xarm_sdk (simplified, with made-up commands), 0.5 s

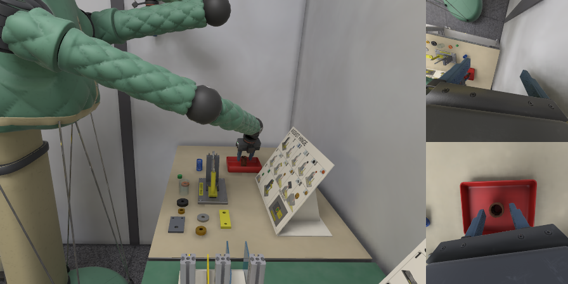R 791 327 56, -8 39 -92, 98 21 0, 53. L 302 578 640, 0 0 -100, 0 100 0, 110. Base. Camera 586 -992 602, 3 94 -33, 100 -2 3
right.set_servo_cartesian([791.1, 327.2, 56.2, -179.9, -23.3, 102.1])
right.set_gripper_position(406)
left.set_servo_cartesian([301.7, 578.0, 640.3, -179.9, -0.1, 180.0])
left.set_gripper_position(850)
base.move(0.0, 0.0, 0.0)

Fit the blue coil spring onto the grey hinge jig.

right.set_servo_cartesian([789.7, 327.3, 66.6, -179.9, -23.3, 102.1])
right.set_gripper_position(413)
left.set_servo_cartesian([301.7, 578.2, 640.4, -179.9, -0.1, 180.0])
